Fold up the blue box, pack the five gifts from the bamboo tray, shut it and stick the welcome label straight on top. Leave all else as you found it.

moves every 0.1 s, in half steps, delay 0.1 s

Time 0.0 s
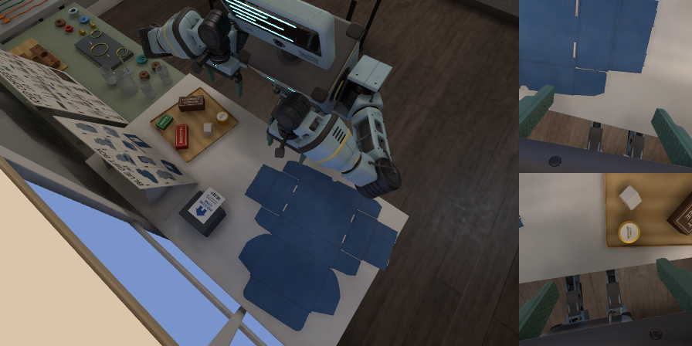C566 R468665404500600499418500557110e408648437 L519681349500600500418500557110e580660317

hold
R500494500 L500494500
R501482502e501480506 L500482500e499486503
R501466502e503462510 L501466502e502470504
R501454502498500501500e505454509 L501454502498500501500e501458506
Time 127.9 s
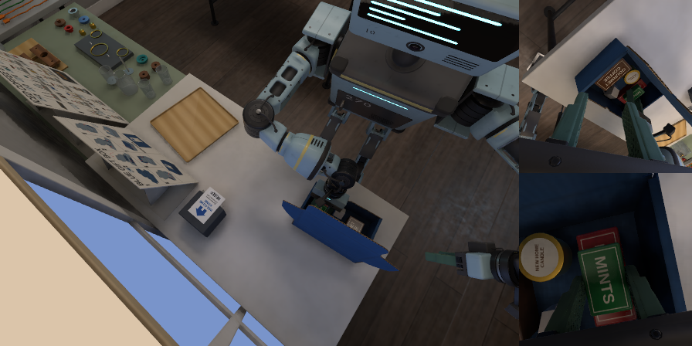C566 R550717306480593468416500554050e497658366 L609666267464590523407465494041e690643293

hold
hold
R499484498
R499460498
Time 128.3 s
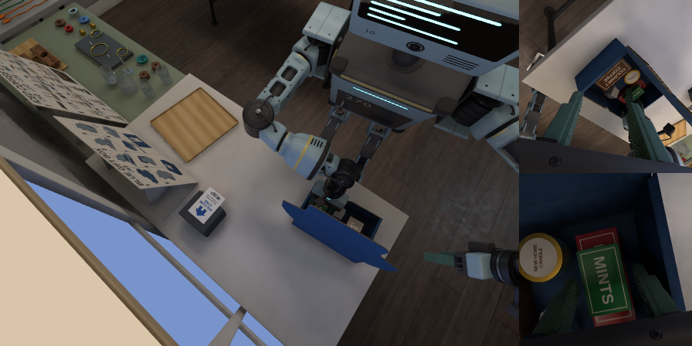C566 R550717306480593469416500554060e497658366 L609666267464590523407465494050e690643293

R500436500
R500418500e496452497
R480424513505490497500
R447446537516474492500
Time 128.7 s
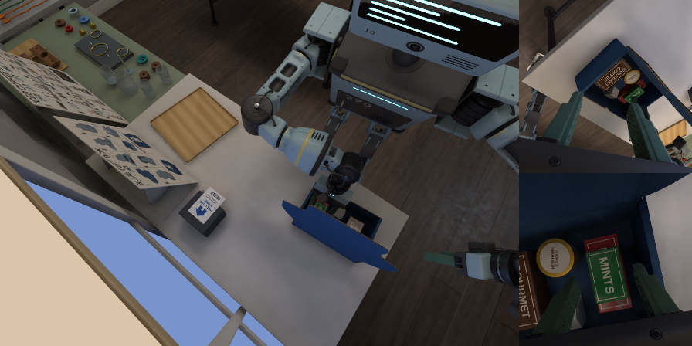C566 R550702306481593468415500552060e494649367 L609666267464590523407465494050e690643293

R423468556523462488500 L488496499512492501500
R414472561522458486500 L469488501530478505500
R415472554519456490500 L459482499542468507500
R417470544514450497500e448482577 L456480498547464507500
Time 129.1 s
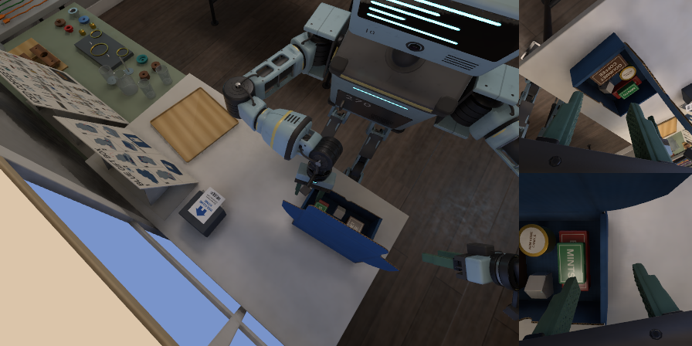C566 R533694318496598479404502526060e478647385 L604664267459585532409465478050e685644291

R425470528501448506500 L455480496545464508500
R435474514485448515500 L455480496545464508500
R444474500474448520500 L455478496547464507500e484506495
R450474490472448519500 L457478496545466508500
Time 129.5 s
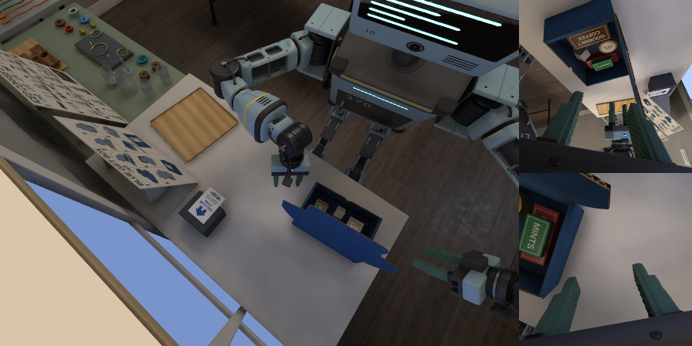C566 R517688323498597474401494487060e470644400 L594660266444569546422475443050e680646289

R453476484473448521500 L457482496545464508500
R456478476472448524500 L456488498548462509500
R461478460472450528500 L455494505538472507500
R464476440472456533500e497496508 L448506514518486504500
